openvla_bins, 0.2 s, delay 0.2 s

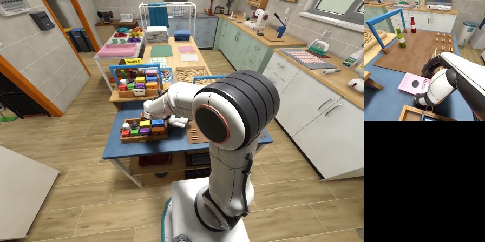R -28 -20 819, -13 18 98, 99 5 12, 80, tips 21 16 177, 34 117 178, 9 117 178, -14 57 94, -31 55 85. Base. Camera 686, 0 -65 -76

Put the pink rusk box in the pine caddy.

126 129 137 128 128 128 150 128 128 128 128 128 128 128 128 128 128 128 128 128 128 128 128 128 128
